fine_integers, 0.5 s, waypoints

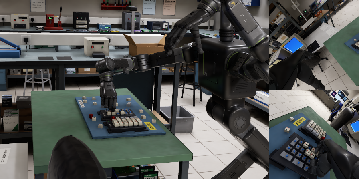R 542 -77 42, 1 -6 -100, -1 100 -6, 13, tips 17 27 106, 18 66 106, 6 44 74, -10 40 66, -22 40 59. L 417 443 412, 0 0 -100, -100 0 0, 96, tips 15 12 123, 21 -106 124, 4 -106 125, -13 -107 122, -28 -104 102. Base. Camera 909 1575 589, -27 -93 -25, -96 27 4
54165,-7703,4236,-93,31320,-933,1344,1734,2662,10629,1760,6621,10573,580,4392,7368,-966,3993,6602,-2169,3959,5935,41715,44296,41215,22214,-22186,6,9600,1505,1199,12309,2108,-10566,12423,400,-10619,12530,-1252,-10690,12154,-2813,-10437,10222,0,0,0

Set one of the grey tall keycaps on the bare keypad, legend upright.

54296,-17600,4449,4228,31164,-420,1199,1748,2755,10667,1742,6535,10753,584,4387,7381,-964,3994,6597,-2104,3913,5919,41908,44210,41247,22213,-22187,-18,9600,1505,1199,12309,2108,-10565,12424,400,-10619,12530,-1252,-10690,12154,-2813,-10437,10222,-5,1,0
